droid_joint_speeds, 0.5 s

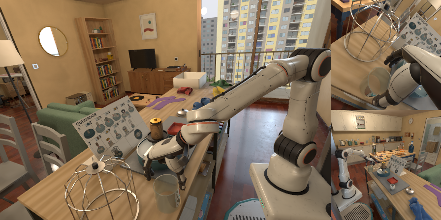R joints -31 2 109 -52 58 53, 578 210 940, 0 -1 -100, 95 -30 0, 113, tips 21 -1 177, 34 133 178, 9 134 178, -14 57 93, -30 55 84. Torso joints 367. Camera 455 656 1426, 20 -89 -40, -98 -18 -8

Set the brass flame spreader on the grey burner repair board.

[0.07, -0.04, 0.00, 0.08, -0.06, -0.14, 0.27, 0.000, 0.018, 0.000, -0.002, -0.016, 0.000, 0.000, -0.017, 0.000, 0.000, 0.000, 0.000, 0.000, 0.000, 0.000, 0.000]
